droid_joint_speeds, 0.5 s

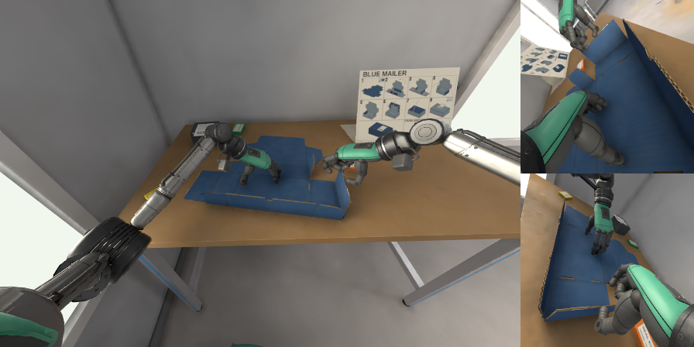R joints 81 53 -71 94 98 -55 -26, 563 -132 72, 6 11 -99, 49 86 12, 26, tips 17 19 106, 16 76 108, 6 44 74, -10 40 66, -21 39 59. L joints 53 25 -30 85 66 -82 -47, 577 103 15, 12 1 -99, -26 97 -2, 93, tips 12 9 123, 20 -99 125, 3 -98 125, -13 -100 122, -28 -98 106. Torso joints 220. Base. Camera 150 15 420, 75 16 -65, 18 -98 -3

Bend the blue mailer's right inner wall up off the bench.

[0.03, 0.29, 0.06, 0.24, 0.19, 0.05, -0.04, 0.70, -0.001, -0.002, 0.000, 0.000, 0.000, 0.000, 0.000, 0.000, 0.000, 0.000, 0.000, 0.000, 0.000, 0.000, 0.000, 0.00, 0.00, 0.00, 0.01, 0.00, 0.00, 0.00, 0.19, 0.000, 0.000, 0.000, 0.000, 0.000, 0.000, 0.000, 0.000, 0.000, 0.000, 0.000, 0.000, 0.000, 0.000, 0.000, 0.000, 0.000, 0.000, 0.000]
